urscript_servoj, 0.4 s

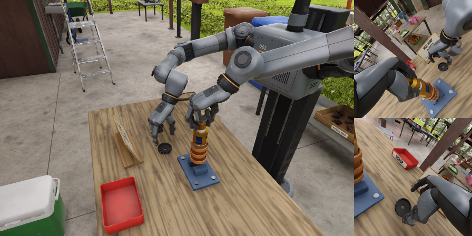R joints 58 48 -51 88 -126 65 -136, 631 -61 68, -3 10 -99, 99 13 -2, 45, tips 17 4 124, 27 88 125, 6 44 75, -13 41 66. L joints 127 70 -122 121 83 -37 56, 582 101 217, 0 1 -100, -91 40 1, 24, tips 16 -27 123, 25 -67 125, 6 -67 125, -14 -43 56. Torso joints 603. Base. Camera 947 519 625, -45 -68 -58, -84 54 1
servoj([1.0150, 0.8361, -0.8963, 1.5416, -2.2051, 1.1272, -2.3667]) # right
rq_move(136) # right
set_thumb([0.017, 0.004, 0.124]) # right
set_index([0.027, 0.088, 0.125]) # right
set_middle([0.006, 0.044, 0.075]) # right
set_ring([-0.013, 0.041, 0.066]) # right
servoj([2.2228, 1.2234, -2.1358, 2.1202, 1.4519, -0.6430, 0.9797]) # left
rq_move(192) # left
set_thumb([0.016, -0.027, 0.123]) # left
set_index([0.025, -0.067, 0.125]) # left
set_middle([0.006, -0.067, 0.125]) # left
set_ring([-0.014, -0.043, 0.056]) # left
set_torso([0.603])
set_base([0.000, 0.000, 0.0000])

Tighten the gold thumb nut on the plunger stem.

servoj([1.0166, 0.8382, -0.8945, 1.5431, -2.2023, 1.1299, -2.3677]) # right
set_thumb([0.017, 0.005, 0.124]) # right
set_middle([0.006, 0.043, 0.075]) # right
servoj([1.8463, 1.2750, -1.6581, 1.9073, 2.0329, -0.7815, -0.1597]) # left
rq_move(234) # left
set_thumb([0.018, -0.042, 0.119]) # left
set_index([0.024, -0.057, 0.123]) # left
set_middle([0.006, -0.058, 0.122]) # left
set_ring([-0.013, -0.043, 0.056]) # left
set_torso([0.601])
set_base([0.000, 0.000, -0.0006])
